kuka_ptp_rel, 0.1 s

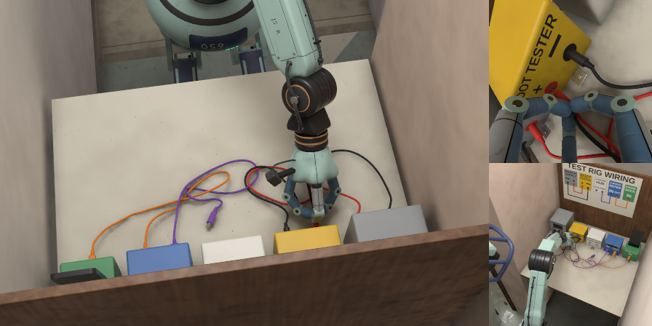R joints -13 18 98 -39 19 -132, 624 105 39, 62 -3 -79, -79 3 -62, 1, tips 0 -7 129, 9 3 133, -9 3 133. Torso joints 127. Base. Camera 1126 -98 1328, -44 6 -90, 16 99 -1

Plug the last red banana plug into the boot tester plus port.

PTP_REL {A1 0.04, A2 0.14, A3 -0.28, A4 0.30, A5 0.08, A6 -0.34}
GRIP(0.0)
